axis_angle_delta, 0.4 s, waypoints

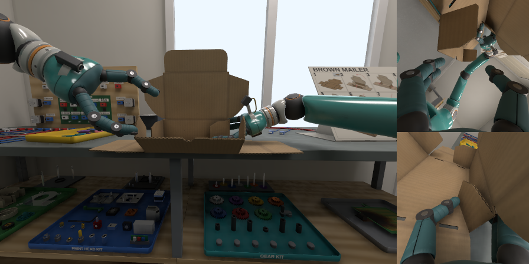R 635 -33 819, 7 92 -38, 94 7 34, 24, tips 0 -14 144, 12 31 148, -12 23 147. L 468 125 899, 21 -86 -46, 64 -24 73, 81, tips 0 52 146, 12 -41 147, -12 -51 147. Base. Head 2 8. Camera 179 3 896, 99 3 -14, 3 -100 0

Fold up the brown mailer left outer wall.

right position: 0.0 -0.2 -1.2; rotation: -0.97 0.06 0.22 1.3; gripper: 2.1; thumb: 0.0 -0.3 0.1; index: 0.0 -0.8 -0.1; middle: 0.0 -0.6 -0.1
left position: -0.7 6.8 -0.3; rotation: -0.65 0.74 0.15 5.8; gripper: 8.5; thumb: 0.0 0.0 0.0; index: 0.0 -1.0 0.0; middle: 0.0 0.0 0.0
base: 0.0 0.0 0.0
head: -0.1 0.0
